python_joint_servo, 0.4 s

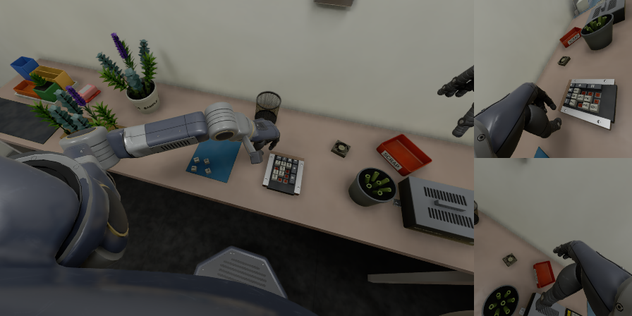R joints 59 81 -52 98 65 -96 25, 517 -314 1164, 0 0 -100, 100 0 0, 96, tips 15 -12 123, 21 106 124, 4 106 125, -13 107 122, -28 104 102. L joints 47 58 -94 108 44 -54 21, 464 37 932, 8 -8 -99, -73 68 -12, 9, tips 15 -30 124, 15 -64 125, 6 -43 73, -10 -40 66, -21 -39 59. Torso joints 623. Base. Head 17 59. Camera 99 19 1468, 49 15 -86, 30 -95 0
right.servo_j([1.036, 1.408, -0.900, 1.703, 1.134, -1.680, 0.440])
right.gripper.move(0.096)
right.move_thumb(0.015, -0.012, 0.123)
right.move_index(0.021, 0.106, 0.124)
right.move_middle(0.004, 0.106, 0.125)
right.move_ring(-0.013, 0.107, 0.122)
right.move_little(-0.028, 0.104, 0.102)
left.servo_j([0.821, 1.008, -1.645, 1.878, 0.764, -0.944, 0.368])
left.gripper.move(0.009)
left.move_thumb(0.015, -0.030, 0.124)
left.move_index(0.015, -0.064, 0.125)
left.move_middle(0.006, -0.043, 0.073)
left.move_ring(-0.010, -0.040, 0.066)
left.move_little(-0.021, -0.039, 0.059)
torso.move(0.623)
base.move(0.000, 0.000, 0.000)
head.move(0.303, 1.026)

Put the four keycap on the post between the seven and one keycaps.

right.servo_j([1.036, 1.409, -0.900, 1.702, 1.135, -1.681, 0.440])
left.servo_j([0.869, 0.900, -1.615, 1.955, 0.415, -1.241, 0.799])
left.gripper.move(0.008)
left.move_index(0.015, -0.061, 0.124)
left.move_ring(-0.010, -0.040, 0.064)
left.move_little(-0.021, -0.039, 0.058)
torso.move(0.622)
head.move(0.302, 1.025)
